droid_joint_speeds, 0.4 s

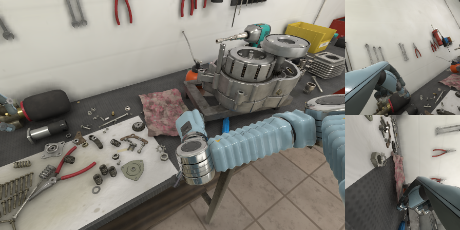R joints 57 61 -78 134 -1 -107 59, 487 -237 927, 13 -69 -71, 99 8 10, 0, tips 18 77 127, 18 93 127, 6 68 81, -10 64 59, -22 63 52. L joints 1 71 9 130 55 -30 42, 512 225 1096, 37 -42 -83, -86 17 -47, 3, tips 17 -69 129, 16 -108 127, 7 -69 82, -10 -63 72, -20 -60 62. Torso joints 392. Head -19 41. Camera 126 -27 1357, 71 -24 -66, -32 -95 0

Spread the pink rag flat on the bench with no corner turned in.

[0.05, -0.01, -0.03, -0.02, 0.11, 0.00, -0.02, 0.99, -0.001, -0.017, 0.005, -0.004, 0.032, 0.001, -0.001, 0.001, 0.008, 0.001, 0.001, 0.018, 0.000, -0.001, 0.011, 0.00, 0.00, 0.00, 0.00, 0.00, 0.00, 0.00, 0.98, 0.000, 0.000, 0.000, 0.000, 0.000, 0.000, 0.000, 0.000, 0.000, 0.000, 0.000, 0.000, 0.000, 0.000, 0.000, 0.000, 0.00, 0.00]
